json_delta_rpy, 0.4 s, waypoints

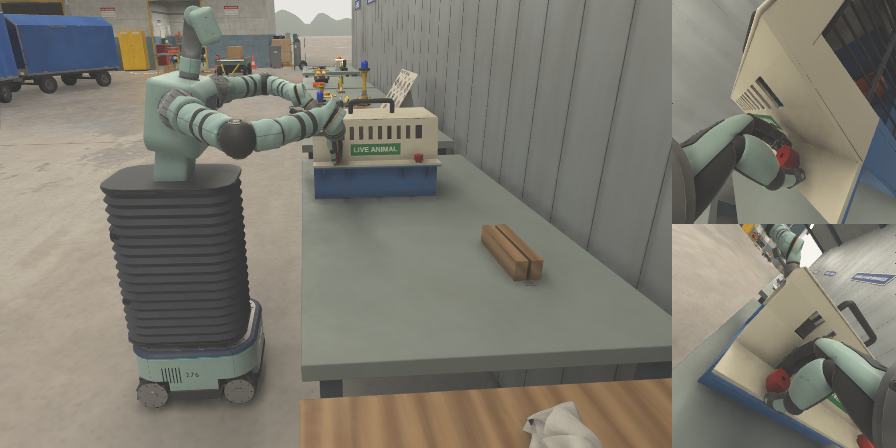R 532 -168 145, 5 23 -97, 23 95 23, 31, tips 12 18 104, 18 61 105, 3 61 106. L 531 168 144, 20 -11 -97, -88 42 -23, 30, tips 13 -18 104, 18 -61 105, 4 -61 105. Base. Camera 460 -1630 507, 4 93 -37, 100 -5 -2

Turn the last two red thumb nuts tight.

{"right": {"position": {"x": 0.0, "y": 0.5, "z": -0.1}, "rotation": {"roll": 0.2, "pitch": -0.4, "yaw": 20.2}, "thumb": {"thumb_x": -0.1, "thumb_y": 0.1, "thumb_z": 0.0}, "index": {"index_x": 0.0, "index_y": 0.1, "index_z": 0.0}, "middle": {"middle_x": 0.0, "middle_y": -0.4, "middle_z": -0.1}}, "left": {"position": {"x": 3.1, "y": 0.4, "z": 2.2}, "rotation": {"roll": 0.0, "pitch": -0.8, "yaw": 20.5}, "grip": 0.37, "thumb": {"thumb_x": -0.6, "thumb_y": -0.1, "thumb_z": 0.0}, "index": {"index_x": 0.0, "index_y": -0.1, "index_z": 0.0}, "middle": {"middle_x": 0.0, "middle_y": 0.2, "middle_z": -0.1}}, "base": {"forward": 0.0, "left": 0.1, "turn_left": 0.0}}
